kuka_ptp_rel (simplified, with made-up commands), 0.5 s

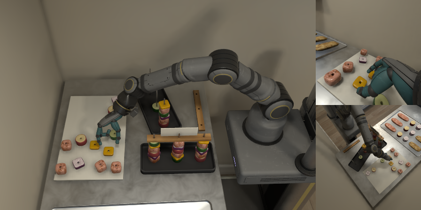R joints -8 43 -20 85 77 42 -53, 624 56 56, -3 50 -87, 100 6 0, 30, tips 13 11 104, 13 69 106, 5 36 62. Torso joints 533. Base. Camera 486 774 1055, -3 -66 -75, -100 3 1

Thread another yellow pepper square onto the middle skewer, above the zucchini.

PTP_REL {A1 0.91, A2 3.06, A3 2.22, A4 -0.52, A5 2.90, A6 -2.05, A7 -3.53}
GRIP(29.7)
SET_thumb({thumb_x 0.1, thumb_y -1.3, thumb_z 0.1})
SET_middle({middle_x 0.1, middle_y -0.1, middle_z 0.6})
